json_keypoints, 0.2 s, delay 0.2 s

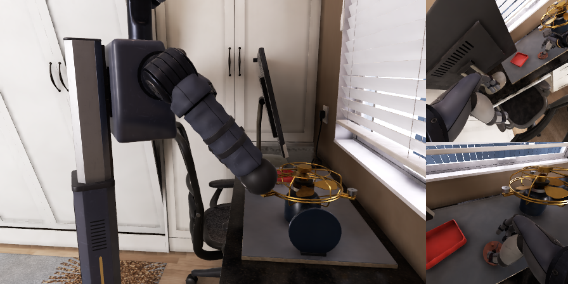R 485 -60 56, 57 22 -79, 35 -94 -1, 30, tips 15 15 124, 15 78 125, 6 43 74, -10 40 64, -21 40 58. L 410 320 324, 0 0 -100, -87 49 0, 56, tips 15 -11 125, 24 -82 125, 6 -82 125, -10 -40 66, -22 -39 59. Base. Camera -117 -932 454, 41 89 -23, 91 -42 -2
{"right": {"points": [416.1, -86.4, 150.8, 476.2, -36.8, 56.2, 493.6, -84.0, 55.8], "thumb": [14.6, 15.4, 124.3], "index": [14.7, 78.1, 125.1], "middle": [6.2, 43.5, 73.7], "ring": [-9.7, 40.4, 63.8], "little": [-21.4, 39.6, 58.0]}, "left": {"points": [410.4, 319.9, 443.7, 376.7, 338.7, 323.8, 443.0, 300.9, 323.5], "thumb": [14.7, -10.8, 124.7], "index": [23.9, -81.9, 125.5], "middle": [6.0, -82.2, 125.3], "ring": [-9.7, -40.2, 65.7], "little": [-21.7, -39.3, 59.2]}, "base": [0.0, 0.0, 0.000]}

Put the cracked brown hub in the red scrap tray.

{"right": {"points": [411.1, -74.5, 148.6, 468.0, -15.2, 54.2, 492.4, -81.7, 53.7], "thumb": [14.6, 1.8, 124.3], "index": [14.7, 91.7, 125.1], "middle": [6.2, 43.5, 74.0], "ring": [-9.7, 40.4, 66.2], "little": [-21.3, 39.7, 58.8]}, "left": {"points": [410.5, 319.5, 443.5, 376.8, 338.3, 323.6, 443.2, 300.6, 323.3], "thumb": [14.8, -10.4, 124.7], "index": [23.9, -81.8, 125.5], "middle": [6.0, -82.1, 125.3], "ring": [-9.7, -40.1, 65.7], "little": [-21.4, -39.2, 59.0]}}
